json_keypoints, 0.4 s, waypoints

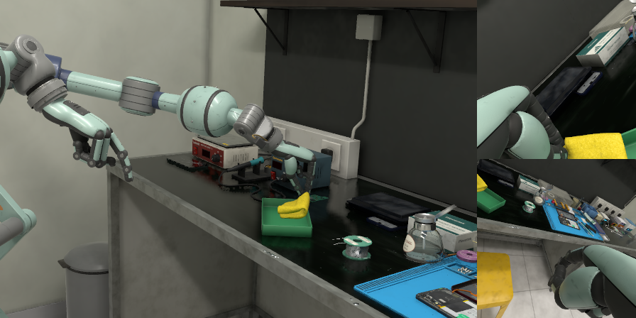R 488 -187 192, 1 0 -100, 100 9 1, 0, tips 33 78 94, 29 109 121, 5 40 64, -10 38 59. L 814 301 60, 19 8 -98, -91 -35 -21, 0, tips 15 -39 125, 16 -53 126, 6 -45 63, -10 -44 55. Camera 911 -1066 460, -18 95 -23, 98 20 4
{"right": {"points": [487.1, -186.9, 312.1, 478.4, -188.0, 192.0, 498.3, -186.1, 192.2], "thumb": [32.9, 78.0, 94.5], "index": [28.7, 109.5, 121.4], "middle": [5.4, 40.1, 63.9], "ring": [-10.0, 37.5, 58.6]}, "left": {"points": [791.1, 291.7, 177.4, 804.7, 297.8, 57.9, 823.0, 304.8, 62.0], "thumb": [14.9, -38.6, 124.7], "index": [16.4, -52.5, 125.9], "middle": [6.5, -44.7, 62.9], "ring": [-10.0, -43.6, 55.4]}}

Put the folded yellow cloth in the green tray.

{"right": {"points": [487.1, -186.7, 312.3, 478.5, -187.8, 192.2, 498.4, -185.9, 192.4], "thumb": [32.9, 77.9, 94.4], "index": [28.9, 109.2, 121.7], "middle": [5.3, 39.9, 64.4], "ring": [-10.0, 37.7, 58.8]}, "left": {"points": [794.3, 289.4, 174.0, 818.2, 298.3, 56.3, 836.6, 304.6, 62.3], "thumb": [16.1, -52.6, 119.9], "index": [18.9, -38.7, 120.7], "middle": [6.5, -44.2, 63.2], "ring": [-10.0, -43.0, 55.5]}}
